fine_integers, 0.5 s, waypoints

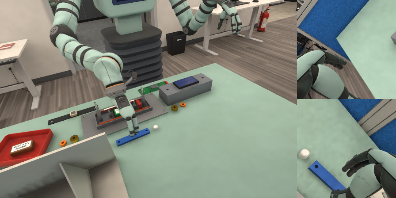R 622 -231 896, -1 0 -100, 100 0 -1, 39, tips 13 13 104, 18 65 105, 3 65 105. L 414 329 1054, 0 0 -100, -100 0 0, 81, tips 13 10 103, 18 -89 104, 3 -90 105. Base. Camera 1010 -301 1293, -75 27 -60, 40 91 -9
62186,-23058,89623,-22125,-22225,165,3944,1258,1337,10445,1752,6549,10542,298,6533,10536,41381,32882,105407,22205,-22204,-28,8060,1271,1033,10331,1781,-8904,10426,344,-8952,10525,0,0,0

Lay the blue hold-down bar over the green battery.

62845,-23102,89078,-22123,-22328,32,3928,1249,1356,10444,1745,6487,10545,295,6528,10539,41328,32884,105433,22198,-22198,-36,8060,1271,1033,10331,1782,-8904,10426,344,-8952,10525,10,2,1
